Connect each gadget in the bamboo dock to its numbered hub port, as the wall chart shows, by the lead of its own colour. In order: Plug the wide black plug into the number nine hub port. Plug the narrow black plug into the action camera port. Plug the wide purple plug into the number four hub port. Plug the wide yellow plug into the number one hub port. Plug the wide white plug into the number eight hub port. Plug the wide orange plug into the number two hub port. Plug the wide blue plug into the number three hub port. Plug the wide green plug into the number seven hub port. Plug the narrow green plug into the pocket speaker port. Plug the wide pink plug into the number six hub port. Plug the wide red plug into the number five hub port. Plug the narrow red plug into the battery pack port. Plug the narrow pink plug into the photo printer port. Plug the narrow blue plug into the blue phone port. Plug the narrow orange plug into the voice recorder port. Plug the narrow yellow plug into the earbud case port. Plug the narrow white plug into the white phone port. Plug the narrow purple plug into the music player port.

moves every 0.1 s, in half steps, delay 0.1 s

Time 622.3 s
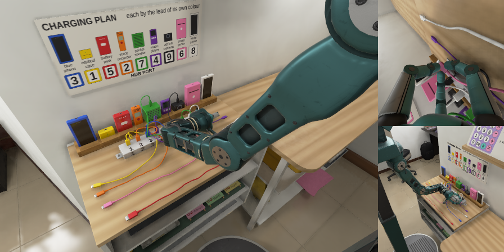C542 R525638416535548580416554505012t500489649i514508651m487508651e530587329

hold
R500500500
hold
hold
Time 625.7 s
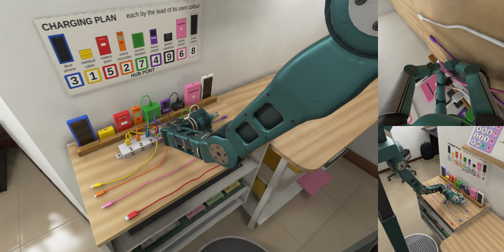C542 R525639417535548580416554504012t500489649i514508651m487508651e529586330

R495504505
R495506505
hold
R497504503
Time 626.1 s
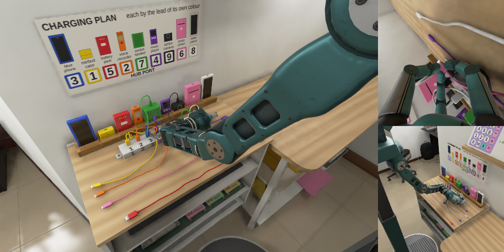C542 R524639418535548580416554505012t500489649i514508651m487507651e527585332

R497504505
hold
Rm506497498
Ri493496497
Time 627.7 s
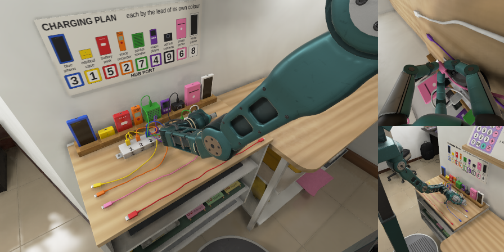C542 R524640418535548580416554505015t500487651i515509652m486508652e525584334

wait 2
Rt500502499i495497498m504497498
Rt500510495i485491492m514492492
Rt500518490i475485483m525486483
Rt500522486i468482475m531482475
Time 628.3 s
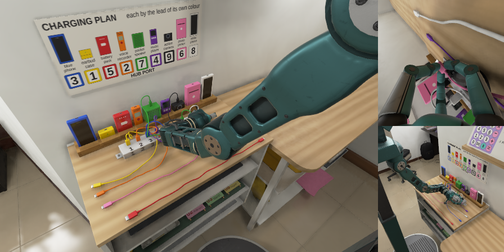C542 R524640419535548580416553504010t500492649i514508652m487507651e525584334

Rt500517489
Rt500515490
hold
R500500500
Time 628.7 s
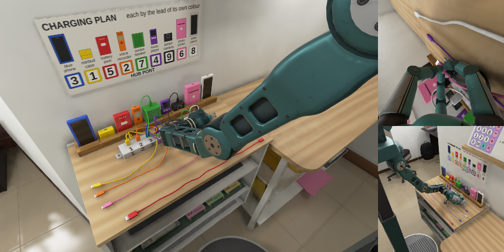C542 R524640418535548580416554505005t500497646i513508651m488507651e525584334

R501498498
R503496497
R503492495
R504490493
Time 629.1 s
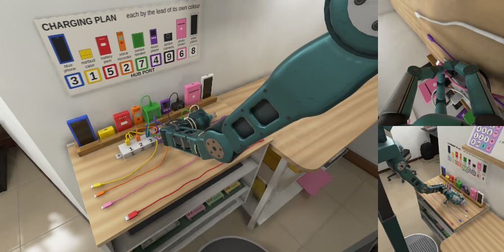C542 R524640418535549580416553504004t500498646i513508651m488507651e527585333

R504492493
hold
hold
hold
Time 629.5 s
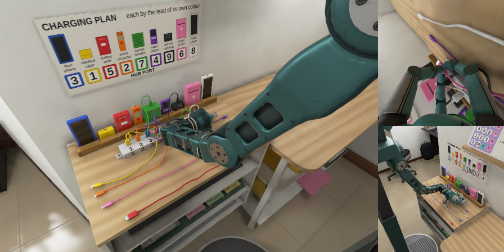C542 R525638417535548580416553504004t500498646i513508651m488507651e529586330

hold
hold
R502496500
R500484500e500484500
R500470500e497466503
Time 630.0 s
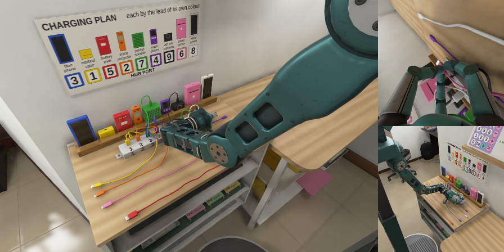C542 R525638417535548580416553504004t500498646i513508651m488507651e529585330

R500464500e497458503
R502472500e499468502
R500484500e498484500
R500496500
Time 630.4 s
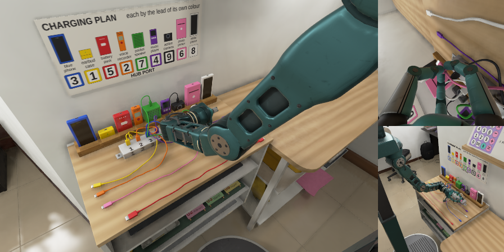C542 R525631417535548580416554504004t500498646i513508651m488507651e529579330

hold
hold
hold
R499486496500504506500
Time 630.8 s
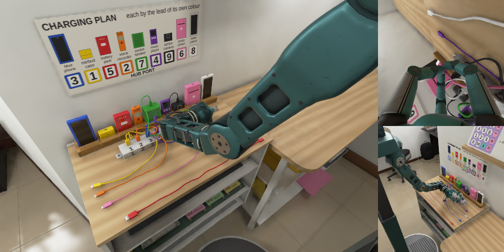C542 R525631417535548580416554504004t500498646i513508651m488507651e529578330

R499472490500510515500
R496464484500512523500
R488458478500514531500
R476458471498514542500
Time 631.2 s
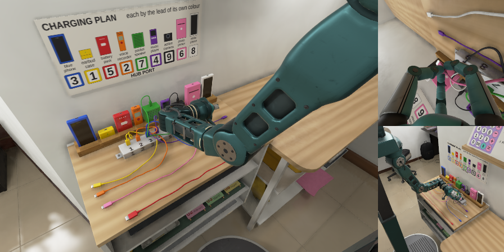C542 R524625414534553578410542510004t500498646i513508651m488507651e532580327

R466462465496512549500
R460470465496510550500
R457478468497508552500
R455486470495508553500
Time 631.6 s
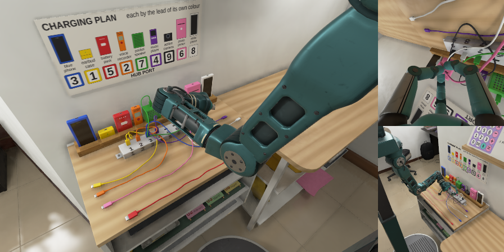C542 R516618407519565574402507518004t500498646i513508651m488507651e535582322

R454492473493506553500
R452498475493508551500
R453502479490510550500
R454506483488512551500
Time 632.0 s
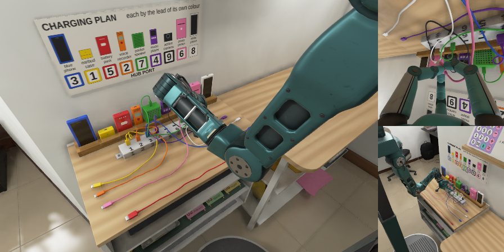C542 R505617401496571570408470525004t500498646i513508651m488507651e538583320

R457510486486514549500
R459514492481516546500
R460516498476518545500
R466520503473520540500
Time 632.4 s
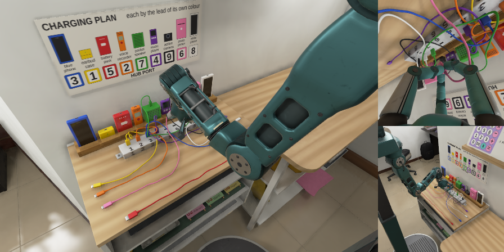C542 R495619398477574563428444540004t500498646i513508651m488507651e538583321

R471522507472520534500
R478522512472518526500
R483522515476512519500
R487522514482508511500
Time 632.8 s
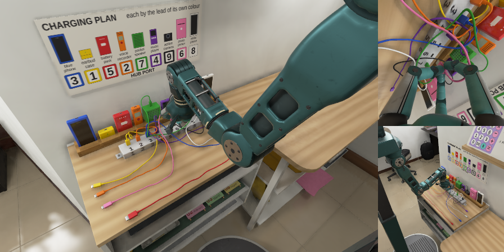C542 R489624400468579552449440561004t500498646i513508651m488507651e537581327

R491520513487504507500
R493522512493502504500
R494524510
R496522507
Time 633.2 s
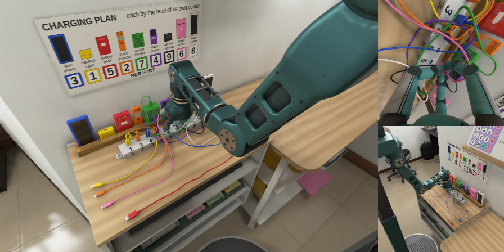C542 R487629402466582546454442568004t500498646i513508651m488507651e535579333

R500518506
R506514507
R513508509
R515502511
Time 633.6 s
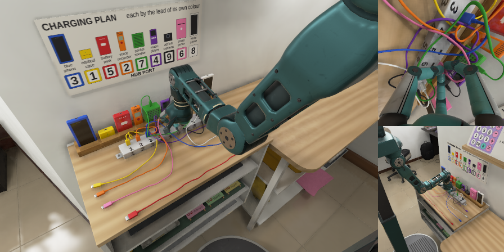C542 R487633404466582546454442567004t500498646i513508651m488507651e534579334

R515500511
R513500509
R512500507
R505498503
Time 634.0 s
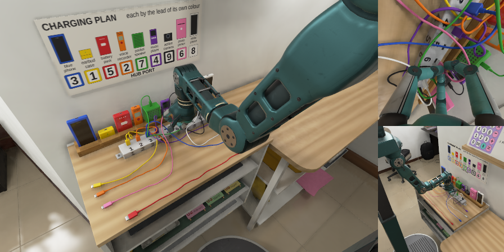C542 R490633406466582546454442567004t500498646i513508651m488507651e536579335

hold
hold
hold
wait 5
R500504498498498500500
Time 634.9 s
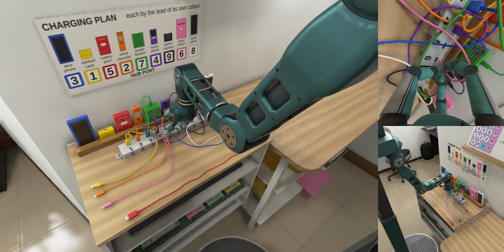C542 R490633406466582546454442567004t500498646i513508651m488507651e536579335

R500506498
R500508500
R500508500
R500506500
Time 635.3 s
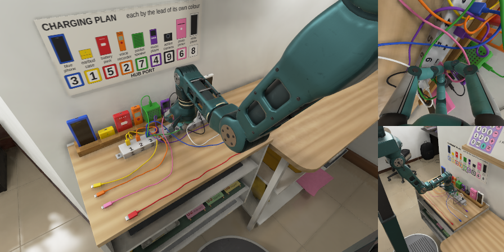C542 R490635406465582545453443567004t500498646i513508651m488507651e536579335

R500506500
R500506500
R500506500
hold
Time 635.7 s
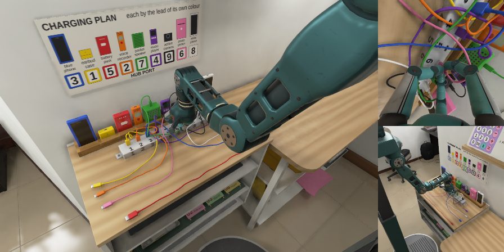C542 R490635406465582545453443567004t500499645i513508651m488507651e536579335

hold
R500502500
R500498500
R500496502
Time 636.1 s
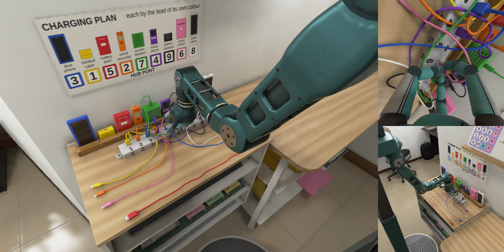C542 R490635406465582545453443567004t500499645i513508651m488507651e536579335

hold
R501498504
hold
R500502502
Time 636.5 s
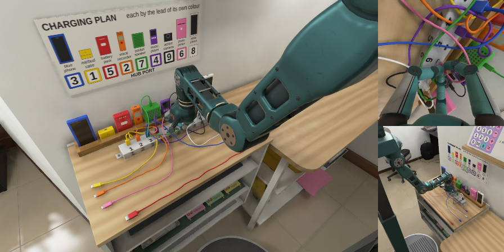C542 R490635407465582545453443567004t500499645i513508651m488507651e536579335

R500504500
R500506500
R500506500
R500506500
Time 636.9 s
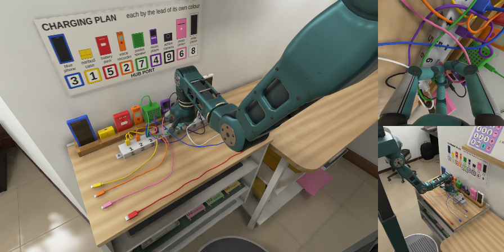C542 R490636407465582545453443567004t500499645i513508651m488507651e535579335

R500506500
hold
hold
R500508500
R500512498
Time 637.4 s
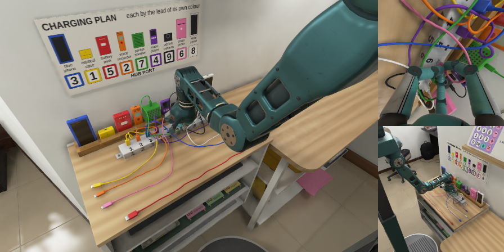C542 R490636407465582546453443567004t500499645i513508651m488507651e536579335

R500514498
R499516496498500499500
R501518496
hold
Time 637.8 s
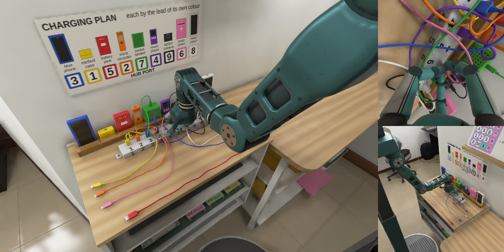C542 R490637406465582546453442567004t500501644i513508651m488507651e535579335

Rt500508495i469482476m531482476
R500514498t500508495
hold
hold
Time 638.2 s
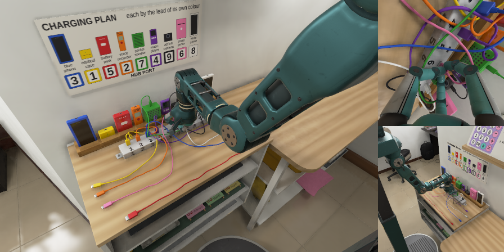C542 R491637406465582546453442567004t500502644i513508651m488507651e536579335

R500516498
R500518498
R501520496
hold
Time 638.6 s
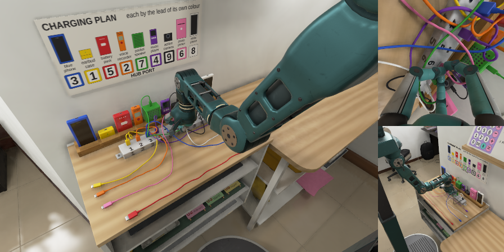C542 R491637406465582546453442567005t500503643i513508651m488507651e536579335

R500520498
hold
R500518498
hold
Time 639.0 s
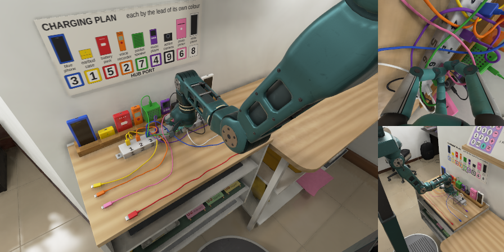C542 R491638406465581546453442567005t500504643i513508651m488507651e536579335

hold
R500512500
R500510500
R500506500
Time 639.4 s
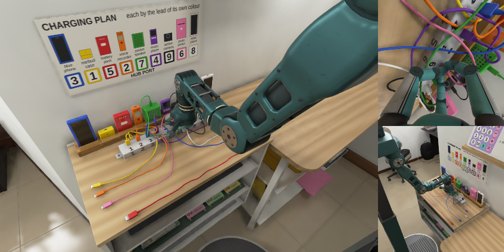C542 R491638406465582546453442567005t500504643i513508651m488507651e536579335

R500504500
R500502500
hold
R500502500i468482475
hold
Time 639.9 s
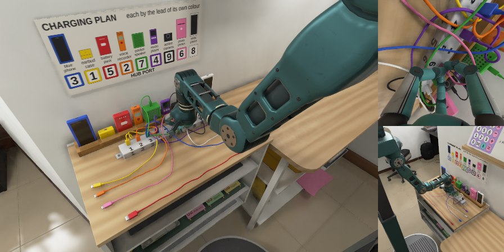C542 R491638406466582545453443568005t500504643i513508651m488507651e536579335

hold
R500500500t500504497i471483478m529483478
Rt500494503i483490490m517490490
R500500500500500500500t500482508i497498499m502499499
Rt500478509i503502501m496502501
R500500500t500482507m496502501
R500498500t500492503i503501500m496502501
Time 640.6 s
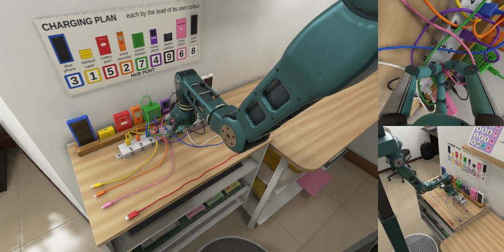C542 R491638406466582545453443568013t500489650i515508652m486508652e536579335

R500494500505500503500t500494503
R500490500509502504500t500494503m497502501
R500484500512502505500i499500500
R498480500512502507500
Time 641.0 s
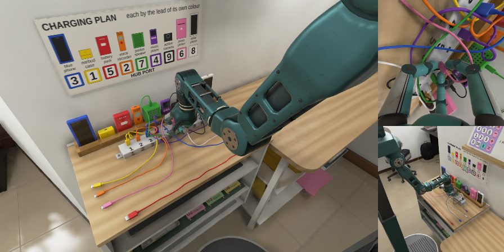C542 R491636406465580548454440566021t500482652i517510652m484509652e537580333

R498482500510502506500t500501499
R500488498507502504500m501500500
R500494500
hold
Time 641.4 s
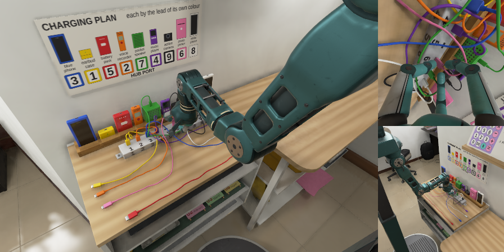C542 R490633406462575555458434562023t500481653i516509652m482510653e539581329

hold
hold
R498500500t500505500i496498500m505497499
R499500502
R499500502t500505500i496498500m505497500
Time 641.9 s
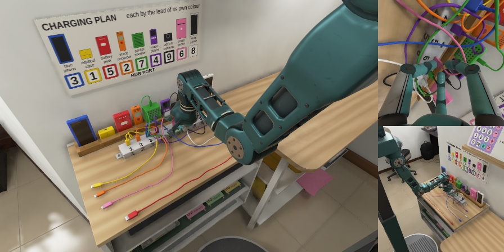C542 R490632406462574555458433562018t500483652i515509652m485509653e539581329

R499500502t500504500i496498500m504498500
Rt500503499i496498498m504498498
Rt500502500i498499500m502499500
R500502500t500502499i498499499m503498499
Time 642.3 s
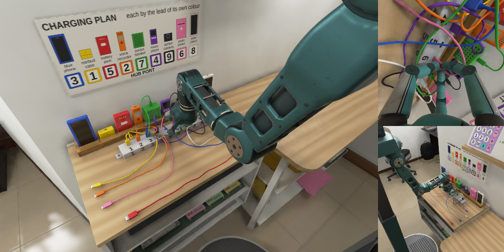C542 R490632406462575555458433562008t500488652i511506652m489506652e538581329

R500504500t500504498i494497497m506497497
Rt500501500i499500500m501500500
Rt500503499i496498498m504498498
Rt500503499i495497497m505497497
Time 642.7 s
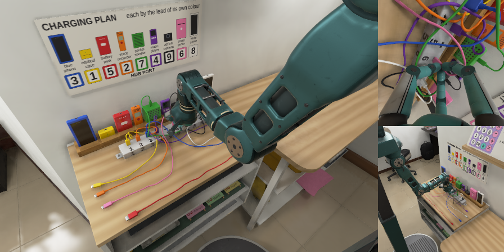C542 R490633407462574555458433561004t500491651i509505651m491505651e538581329

hold
hold
R500504500
R500508500
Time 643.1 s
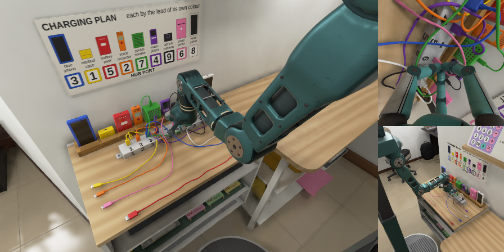C542 R490633406462574555458433561002t500492651i509505651m491505651e538581329

R502508500i495497498
R501510498
R501512498
R501512498i494496497m506496497
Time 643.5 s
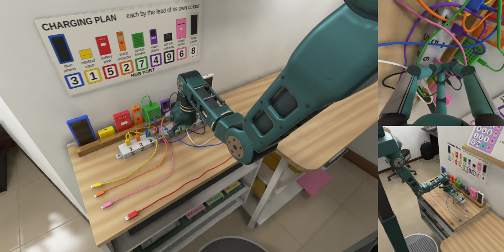C542 R490633406462574555458433561002t500493650i509505651m491505651e539581329

R501514498t500502499
R501516498t500501499i494497497m506497497
R501516498500500498500
R501518498
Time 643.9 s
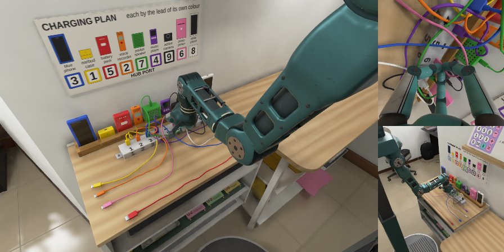C542 R490634406462574556458432561002t500493650i509505651m491505651e539581329

hold
Rt500501500i493496497m507496497
Rm508496497
hold
Ri493496496
hold
R500514498i493496497
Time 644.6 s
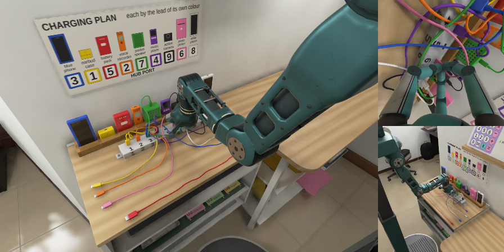C542 R490635406462573556458432560002t500493650i510506651m491505652e539582328

R500510498t500498501i496498498m504498498
R500506498t500492502i502501500m498501500
R500504500t500488503i506504501m494504501
R500500500t500490502i507504501m493504501
Ri507504501m493504501
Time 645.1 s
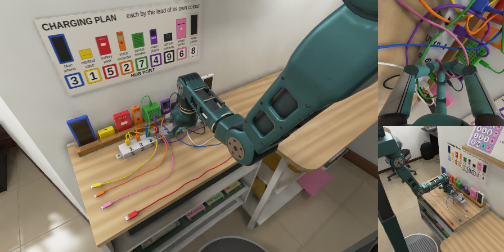C542 R490635406462574555458433561013t500484652i513507652m488507652e539582328

R498496500i503502501
Rm499501500
hold
Ri499500500
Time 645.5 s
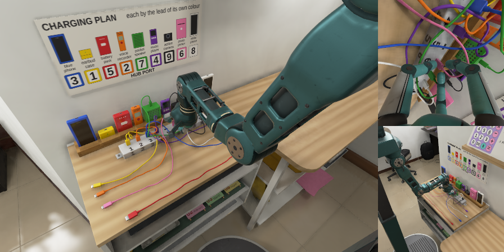C542 R490634406462574555458433561022t500481653i517510653m483510652e539581329

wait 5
R502498500
R508486490
R513474480
R523458467
R527448460499502502500
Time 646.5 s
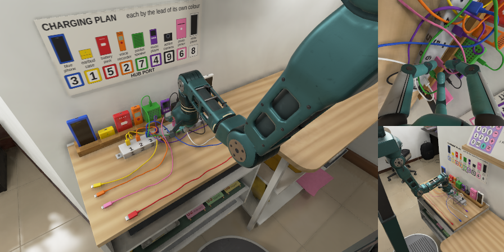C542 R492631404462574555458433561022t500481653i517510653m483510652e540582326

R526448456495510512500
R522456455489520521500
R510470450481528530500
R499484447475532533500
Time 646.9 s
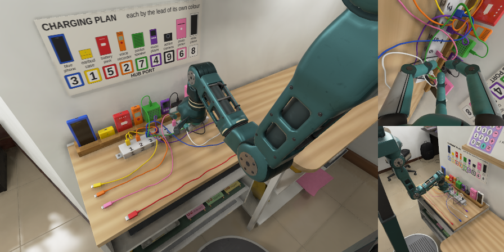C542 R497620395460573555468433567022t500481653i517510653m483510652e545584319

R490492438471534532500
R489496433468532529500
R486498427463530526500
R483500426458528523500
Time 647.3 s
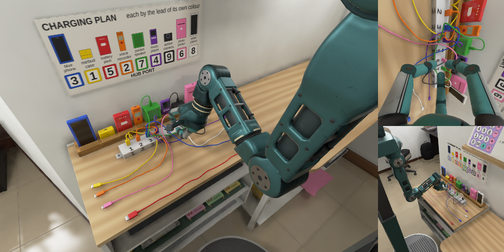C542 R496618381457575550502445583022t500481653i517510653m483510652e550586311

R482504422455526518500
R480506422453522516500
R478506423450520513500
R480508422449518511500
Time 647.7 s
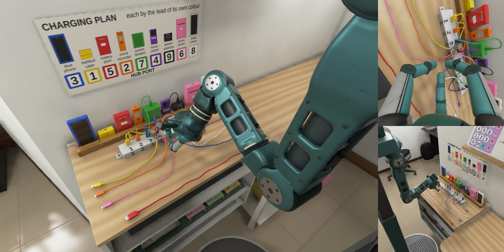C542 R491618364454582533526477594022t500481653i517510653m483510652e553586305

R478512423449516509500
R477514425446516508500
R476516432446516508500
R475520436448514507500
